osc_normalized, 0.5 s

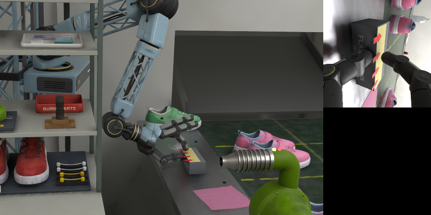R 595 -240 58, 88 24 -41, 39 11 91, 14, tips 0 -20 176, 30 125 157, 0 17 178, -30 123 158. Base. Camera 610 -2107 802, -5 95 -30, 100 6 4

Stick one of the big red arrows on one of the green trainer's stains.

[0.000, 0.000, 0.000, 0.000, 0.000, 0.000, 1.00, 0.000, 0.034, 0.000, 0.000, 0.000, 0.000, 0.000, -0.038, 0.001, 0.000, 0.000, 0.000, 0.000, 0.000, 0.000]
